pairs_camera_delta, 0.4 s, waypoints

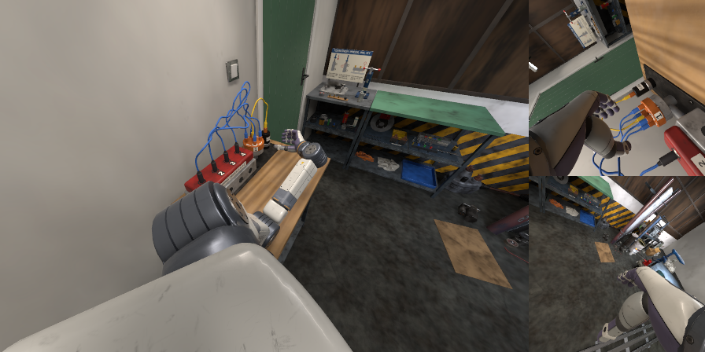R 522 220 267, 0 73 69, 90 -30 32, 96, tips 15 -12 123, 21 106 124, 4 106 125, -13 107 122, -28 104 102. L 75 -152 808, -84 -19 51, -53 53 -67, 60, tips 15 -9 124, 21 -84 125, 4 -84 125, -13 -85 122, -28 -87 109. Base. Head 64 43. Camera 661, 0 -73 -69

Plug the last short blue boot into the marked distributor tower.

R: position x=+0 y=+0 z=+0 thumb thumb_x=+0 thumb_y=+0 thumb_z=+0 | L: position x=+0 y=+1 z=+1 grip=-1 thumb thumb_x=+0 thumb_y=+0 thumb_z=+0 index index_x=+0 index_y=-1 index_z=+0 middle middle_x=+0 middle_y=+0 middle_z=+0 ring ring_x=+0 ring_y=+0 ring_z=+0 little little_x=+0 little_y=+0 little_z=+0 | base forward=+0 left=+0 turn_left=+0.0
